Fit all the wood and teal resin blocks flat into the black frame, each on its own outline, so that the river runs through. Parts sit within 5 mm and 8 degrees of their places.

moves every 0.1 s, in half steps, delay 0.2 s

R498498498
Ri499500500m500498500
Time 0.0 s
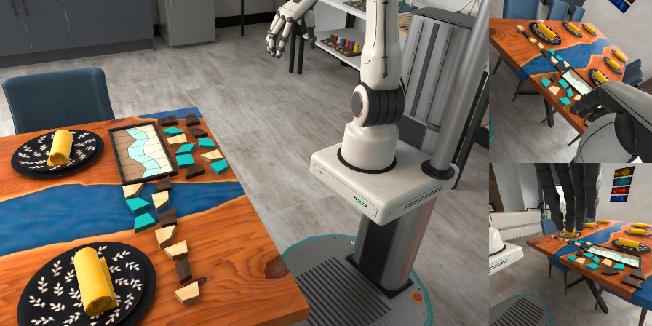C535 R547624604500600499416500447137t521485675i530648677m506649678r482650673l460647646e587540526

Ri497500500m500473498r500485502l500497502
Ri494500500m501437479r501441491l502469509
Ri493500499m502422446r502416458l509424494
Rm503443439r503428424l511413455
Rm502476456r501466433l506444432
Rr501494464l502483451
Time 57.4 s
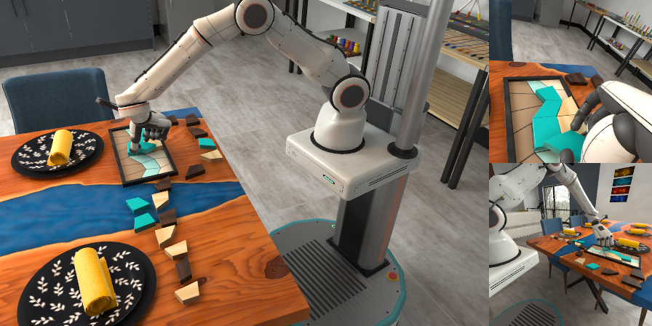C535 R412690542477596514549500587021t524537655i524594657m509564589r485560579l469560572e503572513

R498508491498514500500
R498500498500504500500
hold
R502498500
hold
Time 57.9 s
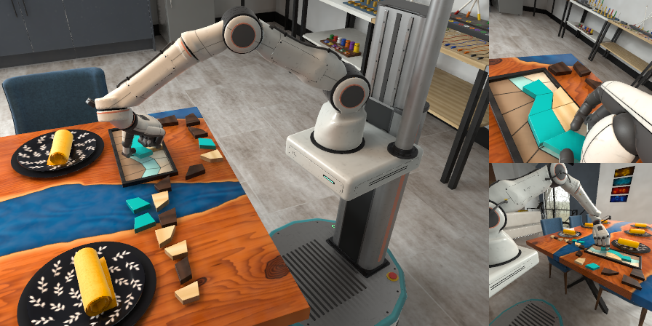C535 R411691540479597515558500582021t524537655i524594657m509564589r485560579l469560572e499579512

R502498502
R502500502
R502504502
R502508500
R500508500
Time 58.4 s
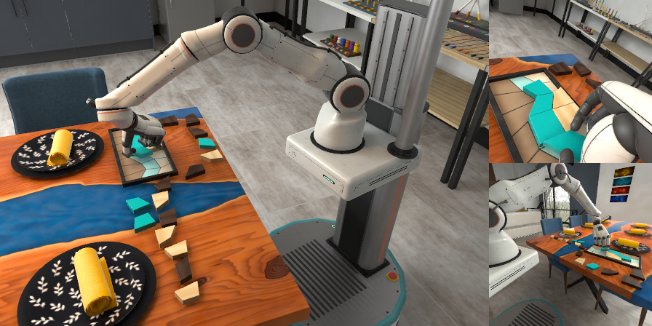C535 R411692540479597515558500582021t524537655i524594657m509564589r485560579l469560572e499579512

R500508502
R502508502
R502510502
R502508500
R502504500
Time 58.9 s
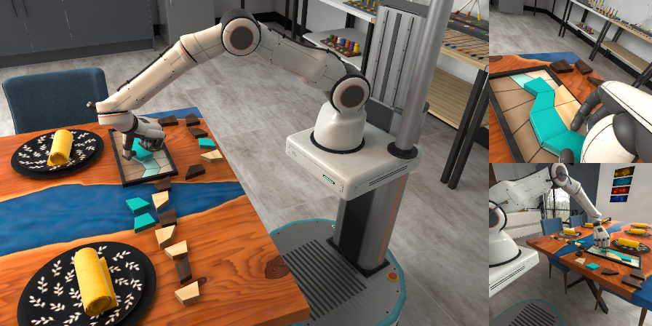C535 R411695541479597515558500582021t524537655i524594657m509564589r485560579l469560572e498581512

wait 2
Rt500507498i501493498r500501500
Rt500503499i500497499
Rt500499500i500501500r500500499
Rr500499500
Rt500497500i500502500
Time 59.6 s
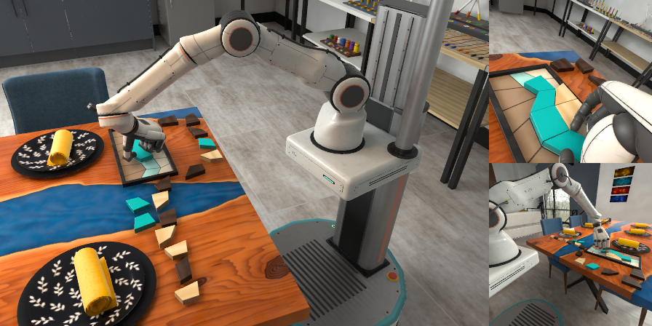C535 R411696541479597515558500582021t524537655i524594657m509564589r486561580l469560572e498581512

Rt499495500i499505500m500499504r500499502l500499502
Rt499496500m500498509r500496505l501497507
Rt500498500m500498512r500498508l501498505
Rm500499510l501498507
Rm500500507r500500504l500500504
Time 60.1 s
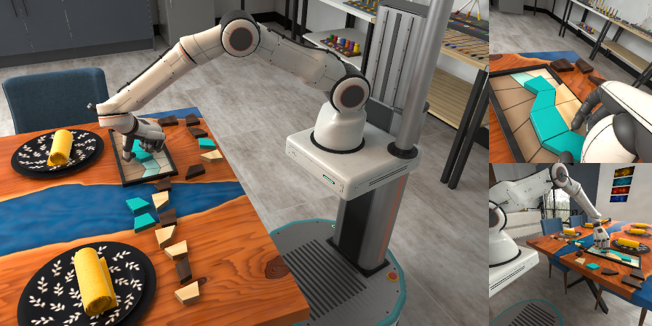C535 R411696541479597515558500582027t523533655i523599657m509562595r486557583l469558576e498581512

Rm500500504r500500503l500500502
R502490498r500500503l500500502
R502482498m500500502r500500503l501500502
R505478489500496500500r500500503
R508482475500490500500r500500503l501499502
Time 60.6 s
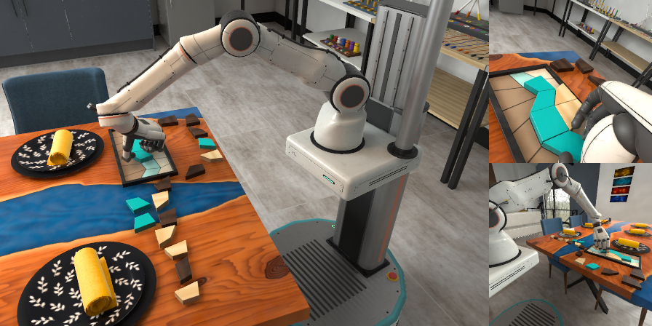C535 R411694541479597515558500582027t524533655i523600657m509561605r486557591l469557582e498580512

R514486448500480500500
R522490423502470498500
R528492396502460498500
R531496382500452500500
R530498376498450500500
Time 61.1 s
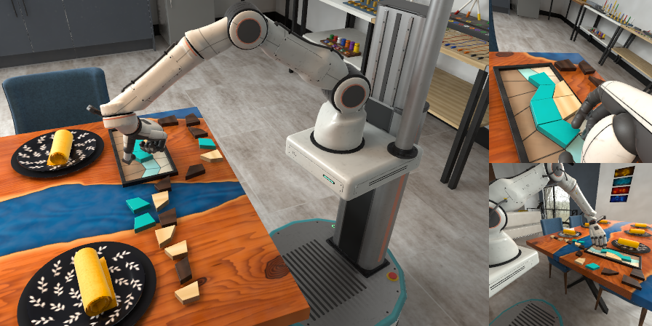C535 R414691527477597512542499591027t524533655i523600657m509561606r486557594l470556584e505572505

R530496376498450500500
R530498378500450500500
R532500376498448500500
R530502378498448500500
R527500379498448500500
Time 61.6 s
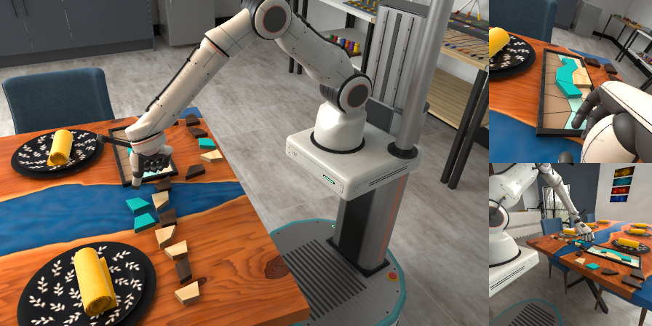C535 R423691489475597499490499600027t524533655i523600657m509561606r486557594l470556584e517563493

R527504389498454500500
R524506401498460502500
R516512430498470502500
R508516455496480499500
R504514480
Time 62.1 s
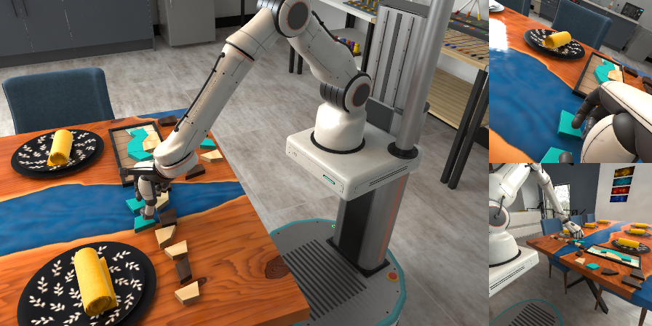C535 R429693462476597490454498589027t524533655i523600657m509561606r486557594l470556584e524561485

R500504498498498500500
hold
hold
R502498502
hold
